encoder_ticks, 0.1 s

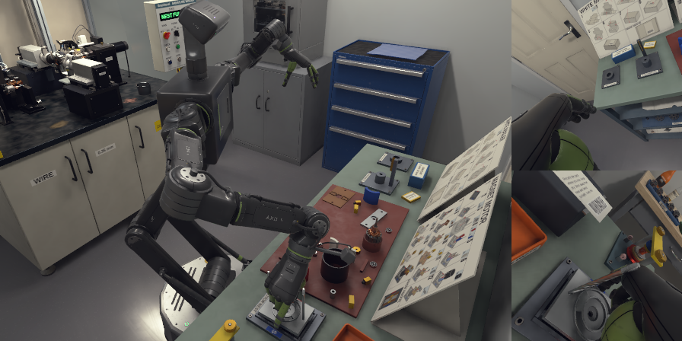R joints 101 74 -124 97 70 -96 136, 356 -527 35, -8 8 -99, -40 -92 -4, 51, tips 15 2 124, 15 92 125, 6 45 63, -10 43 56, -22 42 51. L joints 82 82 -39 136 91 -98 52, 333 301 306, 0 0 -100, -100 0 0, 96, tips 15 12 123, 21 -106 124, 4 -106 125, -13 -107 122, -28 -104 102. Torso joints 435. Base. Camera 376 -1083 775, -13 84 -53, 99 15 -1
3202,2893,634,3150,2847,958,3599,51,15,2,124,15,92,125,6,45,63,-10,43,56,-22,42,51,2983,2984,1600,3599,3080,930,2636,96,15,12,123,21,-106,124,4,-106,125,-13,-107,122,-28,-104,102,435,0,0,2048

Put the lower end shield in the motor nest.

3199,2893,634,3147,2846,961,3598,36,15,14,125,15,80,126,6,45,62,-10,43,56,-21,41,52,2982,2985,1600,3600,3080,931,2636,96,15,12,123,21,-106,124,4,-106,125,-13,-107,122,-28,-104,102,435,0,0,2048
